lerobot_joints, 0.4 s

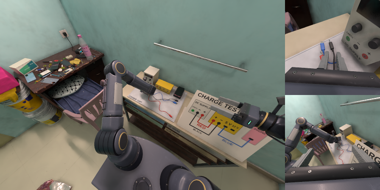R joints 7 1 -12 115 60 72 80, 405 -155 1074, 32 91 -27, 87 -40 -30, 110. L joints 20 58 22 97 58 -64 130, 600 328 746, 52 56 -64, 74 -68 0, 21. Torso joints 429. Base. Camera 39 35 1436, 54 29 -79, 47 -88 0
{"right_j1.pos": 6.9, "right_j2.pos": 1.1, "right_j3.pos": -12.2, "right_j4.pos": 115.2, "right_j5.pos": 59.8, "right_j6.pos": 72.4, "right_j7.pos": 79.6, "right_grip.pos": 100, "left_j1.pos": 20.2, "left_j2.pos": 58.1, "left_j3.pos": 22.0, "left_j4.pos": 96.8, "left_j5.pos": 58.2, "left_j6.pos": -63.9, "left_j7.pos": 129.7, "left_grip.pos": 19, "t1.pos": 429.2, "forward.pos": 0.0, "left.pos": 0.0, "turn_left.pos": 0.0}

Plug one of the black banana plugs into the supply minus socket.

{"right_j1.pos": 7.0, "right_j2.pos": 1.1, "right_j3.pos": -12.2, "right_j4.pos": 115.3, "right_j5.pos": 59.8, "right_j6.pos": 72.4, "right_j7.pos": 79.6, "right_grip.pos": 100, "left_j1.pos": 20.2, "left_j2.pos": 57.8, "left_j3.pos": 22.0, "left_j4.pos": 96.7, "left_j5.pos": 58.6, "left_j6.pos": -63.9, "left_j7.pos": 129.3, "left_grip.pos": 29, "t1.pos": 429.2, "forward.pos": 0.1, "left.pos": 0.1, "turn_left.pos": 0.0}
